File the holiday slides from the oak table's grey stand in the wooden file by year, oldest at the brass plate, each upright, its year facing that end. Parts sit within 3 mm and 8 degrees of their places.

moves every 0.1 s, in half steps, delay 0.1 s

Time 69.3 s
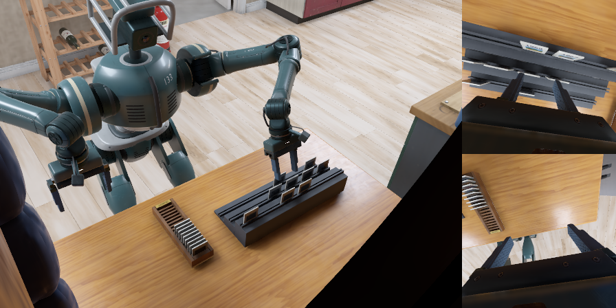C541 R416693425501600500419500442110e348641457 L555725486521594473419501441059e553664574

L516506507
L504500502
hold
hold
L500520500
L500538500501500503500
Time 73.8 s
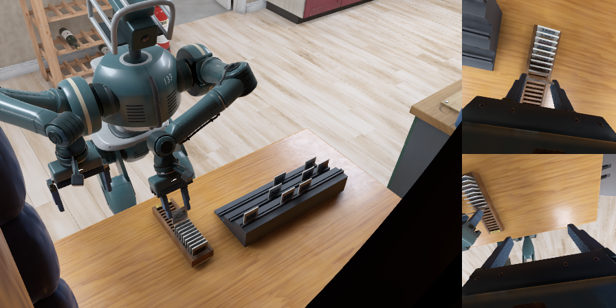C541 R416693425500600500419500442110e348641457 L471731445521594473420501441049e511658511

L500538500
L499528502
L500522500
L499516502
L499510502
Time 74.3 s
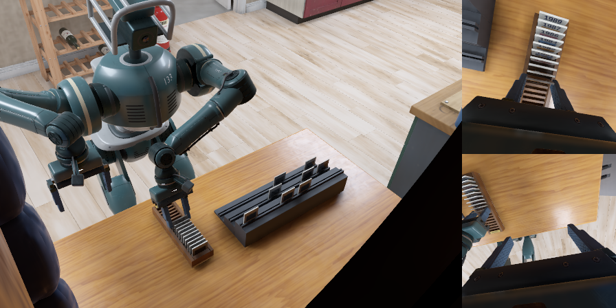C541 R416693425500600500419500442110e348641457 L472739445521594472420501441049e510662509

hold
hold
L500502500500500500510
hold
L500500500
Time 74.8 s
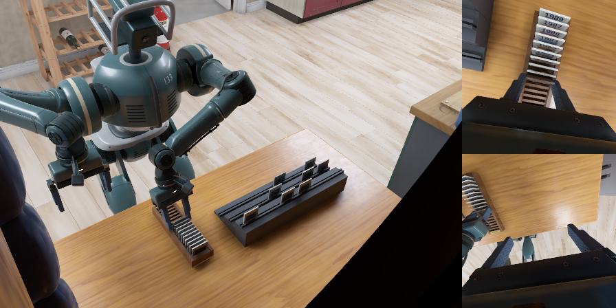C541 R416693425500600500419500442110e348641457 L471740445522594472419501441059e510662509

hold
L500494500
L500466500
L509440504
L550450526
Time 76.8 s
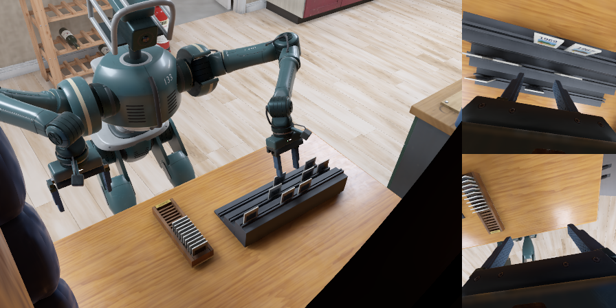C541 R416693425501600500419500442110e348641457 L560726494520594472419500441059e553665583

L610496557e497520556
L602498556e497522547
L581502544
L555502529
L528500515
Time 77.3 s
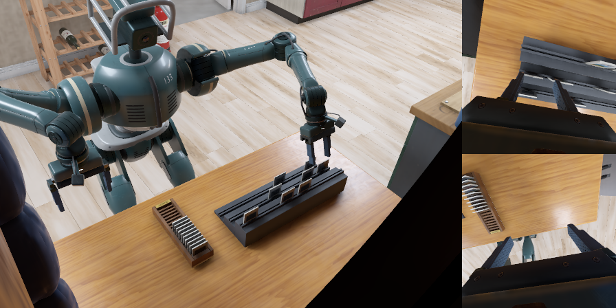C541 R416693425500600500419500442110e348641457 L584726507520594472419500441059e552671594

hold
L500500500501500498500
hold
L500504500
L498520499
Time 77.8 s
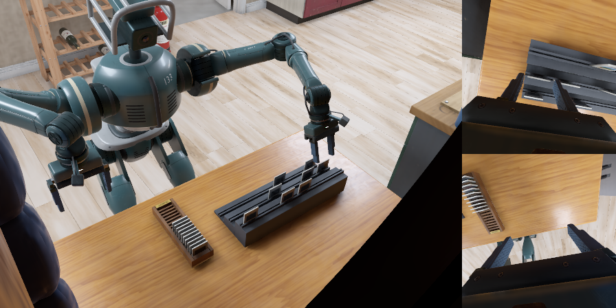C541 R416693425500600500419500442110e348641457 L585726508521594473419501441059e552671594

L498536499502500501500
L500538500e504518495
L500530500
L500516500
L500504500
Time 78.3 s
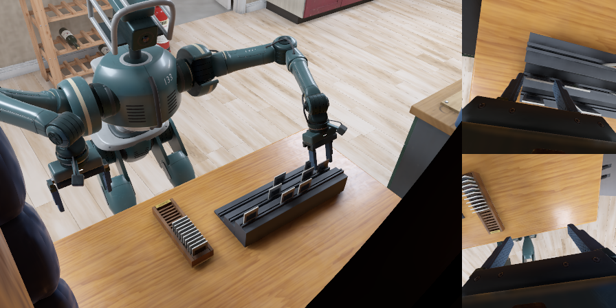C541 R416693425500600500419500442110e348641457 L585734507520594474419501441059e553674594

hold
hold
L500500500499500502486
hold
hold
hold
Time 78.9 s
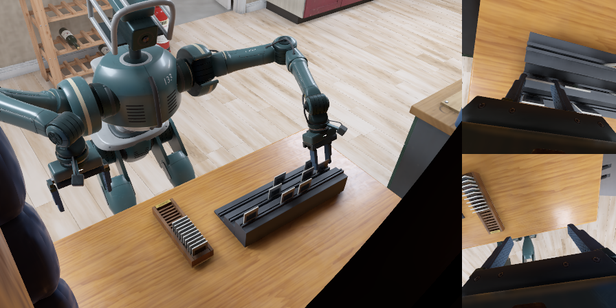C541 R416693425500600500419500442110e348641457 L585734507520594473419500441050e553674594

L500494500
L500470500501500498495
L498444499
L485422489500500500500
L467414477
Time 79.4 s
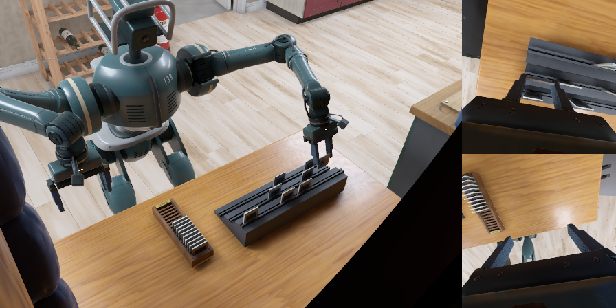C541 R416693425500600500419500442110e348641457 L583723507520594473419501441049e553671594

L434444462
L404482449e500470465
L393502444e500468456
L393506446e499472447
L391506445e497472437
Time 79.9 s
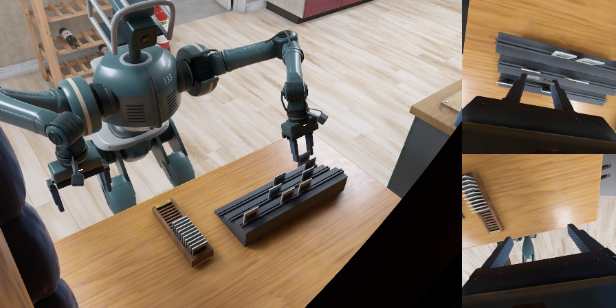C541 R416693425500600500419500442110e348641457 L559716493521594473419502441049e553663583

L391506445e494472430
L391506445e488472423
L393508444e482470418
L393506444e475472413
L393504446e468476409
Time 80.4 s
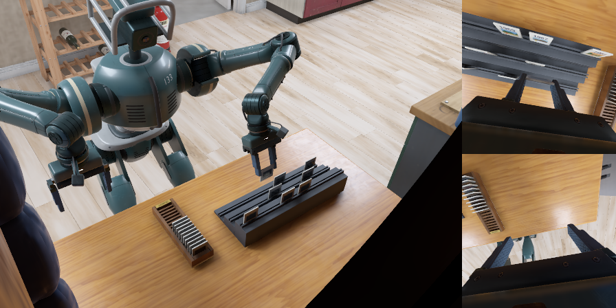C541 R416693425500600500419500442110e348641457 L529718478522594473419502441049e548655560

L393506446499500502500e461480409
L393506446e453484407
L393506446e446488409
L393506444e438492412
L393506444e430496415
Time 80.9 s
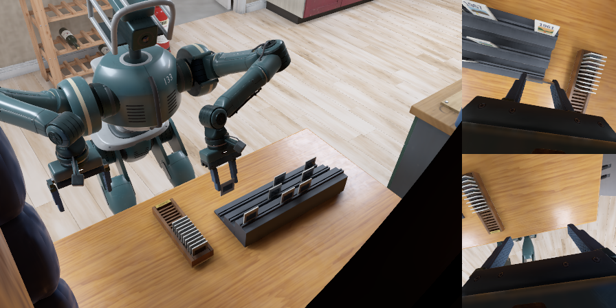C541 R416693425500600500419500442110e348641457 L499719462522594473420502441049e534651533

L394506447e425500421
L394506447e421504426
L398510449e421512432
L425522463e438516451
L457530479
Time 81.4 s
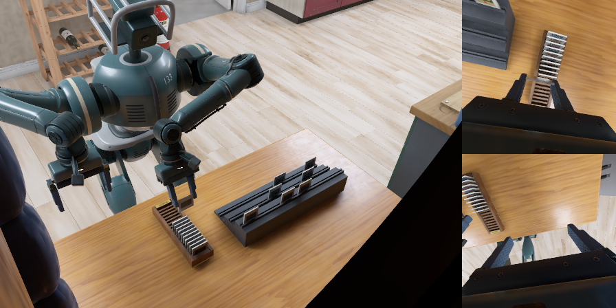C541 R416693425500600500419500442110e348641457 L472723449522594473419502441049e513653514

L482520490
hold
hold
hold
hold
hold
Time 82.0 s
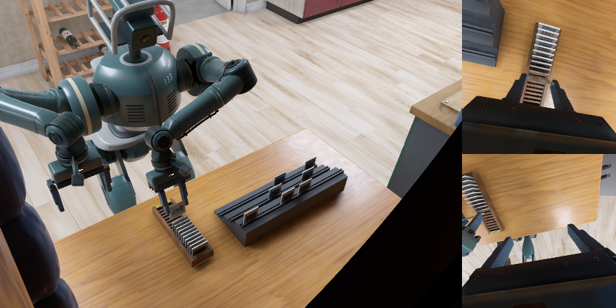C541 R416693425500600500419500442110e348641457 L470725448521594473419501441049e511655512

L500528500
L498554499
L497554501
L497540501
L500528500
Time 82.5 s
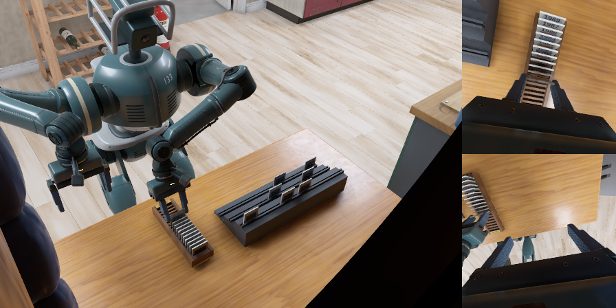C541 R416693425500600500419500442110e348641457 L470736448521594473419501441049e510660510

L502520501
L500516500
L500510500
L500504500
hold
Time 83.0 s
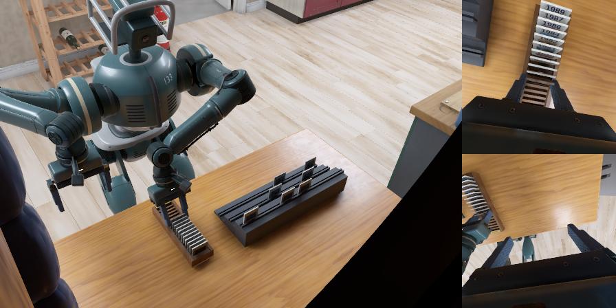C541 R416693425500600500419500442110e348641457 L470739447521594473419501441049e510661509

hold
L500502500500500500510
hold
hold
hold
L500480500
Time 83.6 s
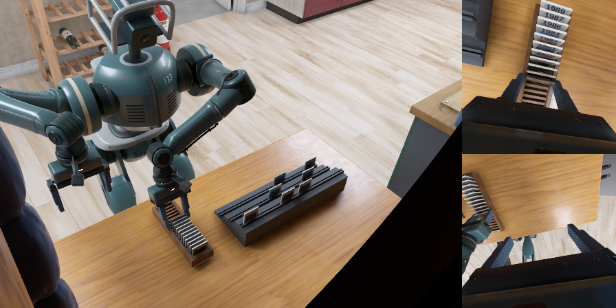C541 R416693425500600500419500442110e348641457 L470740447521594473419501441059e510662509

L500450500
L526444516
L570470544
L599492563
L604500567e588486578
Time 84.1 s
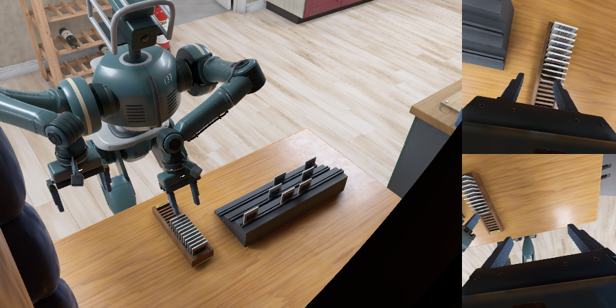C541 R416693425500600500419500442110e348641457 L483730456521594472419501441059e523655520

L601502568e579488583
L602502567e574494589
L604504567e569502596
L600504566e561508599
L602504567e554512605
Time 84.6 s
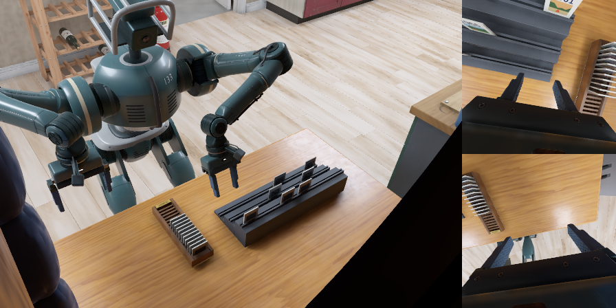C541 R416693425501600500419500442110e348641457 L511731475521594472419501441059e543655545

L603502565e548518610
L603502565500500500500e538524613
L602504567e527528612
L602502567e521538612
L601502564e514554607
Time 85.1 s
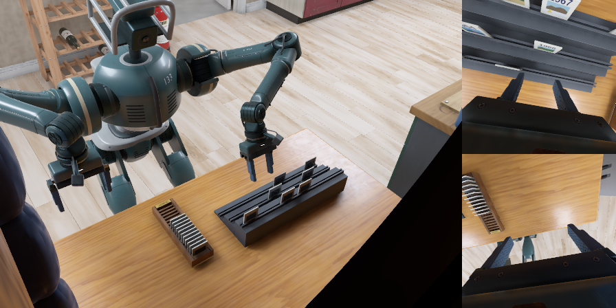C541 R416693425501600500419500442110e348641457 L539732494520594472419500442059e553662577

L603504565
L604504567
L604502567
L604502567
L588502558
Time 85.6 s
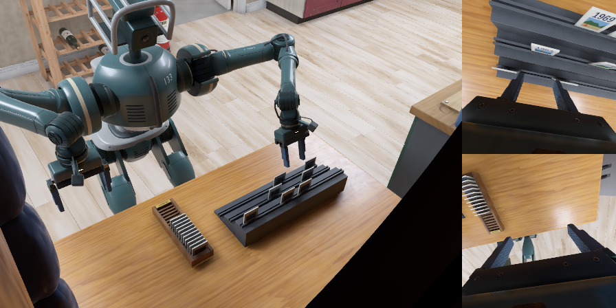C541 R416693425501600500419500442110e348641457 L567733512519594472419499442059e551676602

L566504544
L540504524
L516502509
hold
hold
